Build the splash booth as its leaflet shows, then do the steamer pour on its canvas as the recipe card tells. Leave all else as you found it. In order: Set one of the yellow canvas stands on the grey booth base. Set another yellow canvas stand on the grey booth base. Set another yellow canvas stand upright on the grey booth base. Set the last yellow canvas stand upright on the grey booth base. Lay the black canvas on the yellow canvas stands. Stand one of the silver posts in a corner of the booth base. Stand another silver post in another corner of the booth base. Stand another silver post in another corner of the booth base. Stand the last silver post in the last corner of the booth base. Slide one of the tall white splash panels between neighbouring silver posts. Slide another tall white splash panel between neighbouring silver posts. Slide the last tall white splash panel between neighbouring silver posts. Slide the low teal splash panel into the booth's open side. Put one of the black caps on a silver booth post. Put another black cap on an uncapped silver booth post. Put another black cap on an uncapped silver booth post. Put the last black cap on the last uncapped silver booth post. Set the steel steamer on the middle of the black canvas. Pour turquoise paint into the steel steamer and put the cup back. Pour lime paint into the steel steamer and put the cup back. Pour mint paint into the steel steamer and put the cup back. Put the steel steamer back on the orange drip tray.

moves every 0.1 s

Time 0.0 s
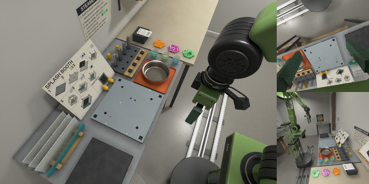C558 R549616307500600500446500416104e610463267

hold
R496499504
R490499511500499500500
R482498521500498500500
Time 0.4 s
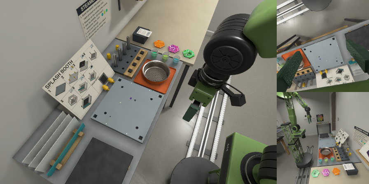C558 R547615309500600500446500416104e608463268

R474497531500497501500
R467495539501496501500
R462495544501495501500
R460495547501495501500
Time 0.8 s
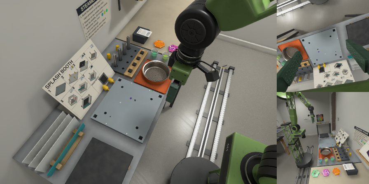C558 R532613327499600500452500412104e597465278

R459495548501495501500
R459494548501495501500
R459494547501495502500
R459494547501495502500
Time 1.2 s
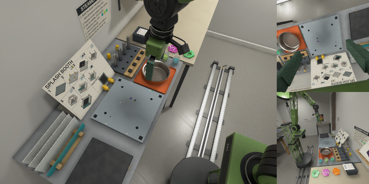C558 R514611348497600501459500409104e583469291

R459494548501495501500
R459495548501495501500
R459495548501495502500
R459494548501495502500
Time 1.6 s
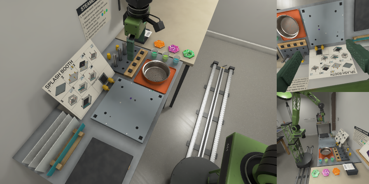C558 R499609366496600501465500406104e570476304

R459494547501495501500
R459495547501495501500
R459495547501495502500
R462495544501495502500
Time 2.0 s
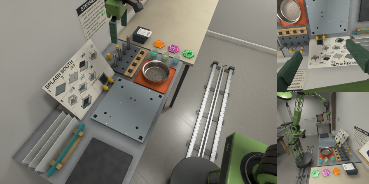C558 R480606389494600501473500404104e558484318

R466496539501496501500
R474497530501497501500
R481498522500498501500
R489498513500499501500
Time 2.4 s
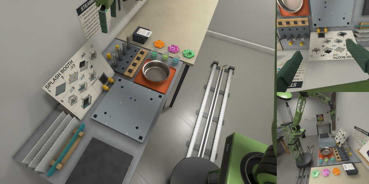C558 R470604401494600501477499403104e550492327

hold
hold
hold
hold
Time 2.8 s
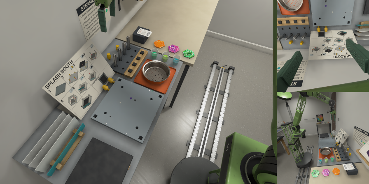C558 R469604402493600501478500403104e549492328

B500499498
B500492488
B500480471
B501468453
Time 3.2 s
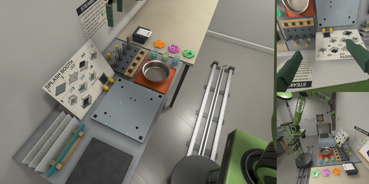C558 R476604410494600502474500403104e554492334

B502461442
B503461441
B504466448
B504476462
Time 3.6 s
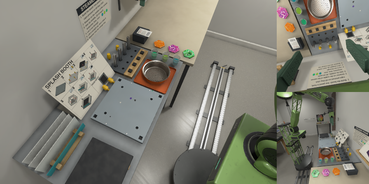C558 R515604453493600502457499410104e575492361

B503488482
hold
hold
hold
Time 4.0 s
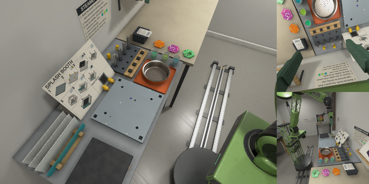C558 R518604456494600503455500410104e578492366

hold
hold
hold
hold
R494500505499504499500
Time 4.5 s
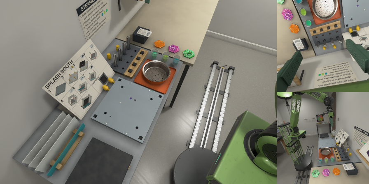C558 R518604456494600503455500411104e578492366

R488500512498509498483
R479501521496516497500
R472501526495521496470
R465501532495524495500
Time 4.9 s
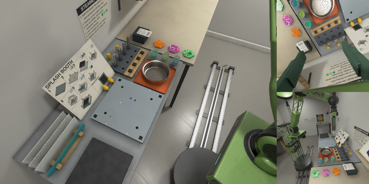C558 R510604464498600498437498422077e571501375

R460502534495525495487
R460513533495522496500
R461528529496517497500
R466543523497512498500
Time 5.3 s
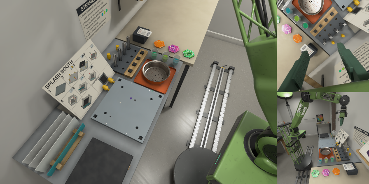C558 R494609478503600491416498446064e556521391

R473553516498508498500
R480559513499506499500
R481561512500505500493
R483561510500504500500
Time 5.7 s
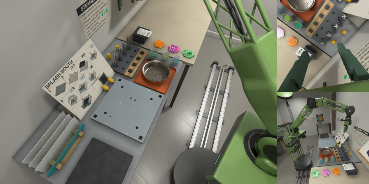C558 R484633484504599488411498455062e546540401

R483560510500503499500
R483560510499503499500
R483561510499504500500
R483561510500504500500
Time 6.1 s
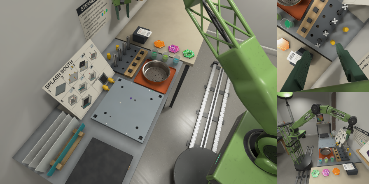C558 R478656488505599487409499459057e539559409

R483560510500504500490
R483561510499504499500
R484561510499504499500
R483561510500504500500
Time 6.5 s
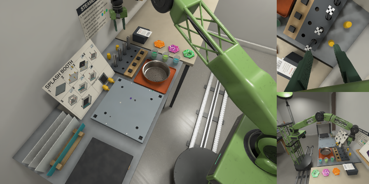C558 R470685493505599485406500465047e531582416

R483560510500504500500
R485555509500503500500
R486550508500503500500
R489538506500502500500
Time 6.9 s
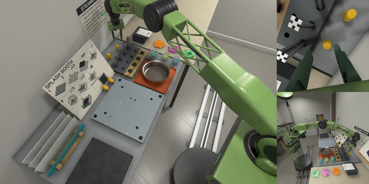C558 R463709497505599484405500470047e526609420

R493526504500502500500
R497513502500501500500
R499504501
hold
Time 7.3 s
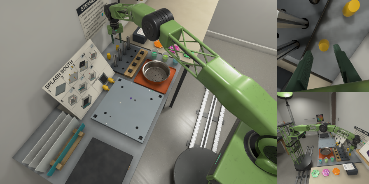C558 R461716498505598483404500472047e525619421

hold
hold
hold
R500506500
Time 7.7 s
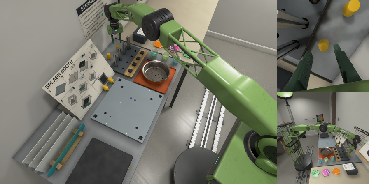C558 R461716498505599484404500471047e525619421

R500513499
R500521499
R500523499
R500522499
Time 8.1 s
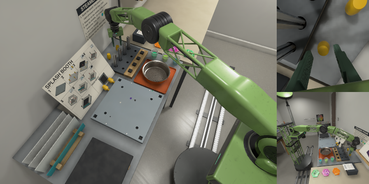C558 R461724498505599484404500471047e525624421

R500519499
R500514499
R500512499
R500507499
